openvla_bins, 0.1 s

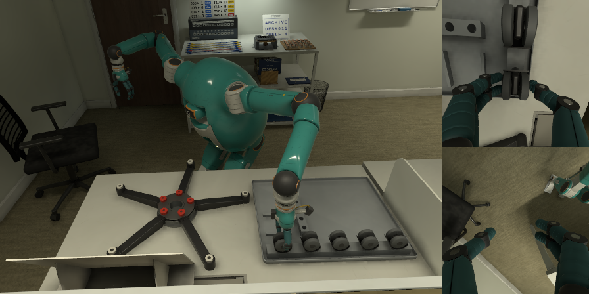R -533 -286 1651, 3 83 56, 88 25 -40, 67, tips 0 -43 145, 12 41 147, -12 42 147. L 204 294 958, 10 82 56, 1 56 -83, 41, tips 0 30 146, 12 -29 147, -12 -29 146. Base. Camera 872, -3 -82 -56

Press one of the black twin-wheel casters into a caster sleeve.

128 128 128 128 128 128 136 128 128 128 128 128 128 128 128 128 128 128 128 128 128 128 52 128 126 127 128 129 127 128 129 128 128 128 128
